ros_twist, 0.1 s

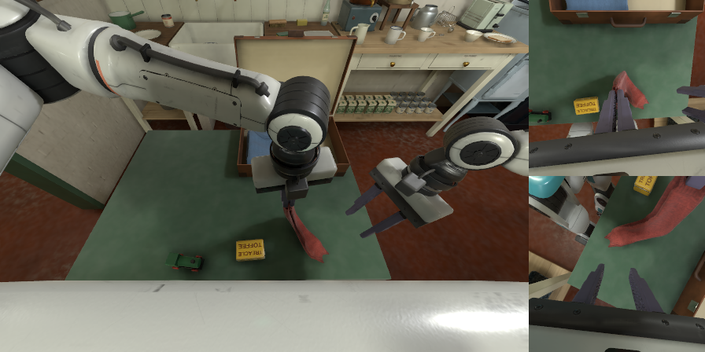R 302 -238 131, -9 24 -97, 94 33 0, 50. L 334 -56 183, 11 -7 -99, 12 -99 8, 4. Base. Head 0 55. Camera 142 0 560, 57 0 -82, 0 -100 0

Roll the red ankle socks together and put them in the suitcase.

right_twist: {linear: {x: 0.000, y: 0.000, z: 0.000}, angular: {x: 0.00, y: 0.00, z: 0.00}}
right_gripper: {position: 0.050}
left_twist: {linear: {x: 0.005, y: 0.034, z: 0.138}, angular: {x: 0.16, y: -0.08, z: 0.38}}
left_gripper: {position: 0.000}
cmd_vel: {linear: {x: 0.000, y: 0.000}, angular: {z: 0.00}}
head: {pan: 0.00, tilt: 0.00}
